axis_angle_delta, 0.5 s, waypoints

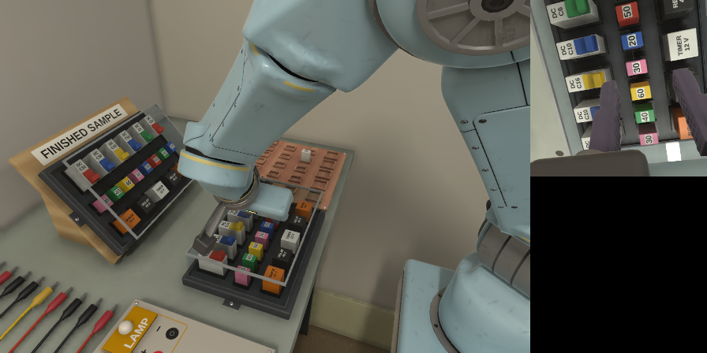R 453 -14 964, 1 -51 -86, -100 -2 0, 40. Base. Camera 265 403 1351, 30 -77 -57, -93 -37 1

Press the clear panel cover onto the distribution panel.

position: -1.8 0.8 7.6; rotation: -0.11 -0.98 -0.18 0.1; gripper: 4.0
base: 0.0 0.0 0.0
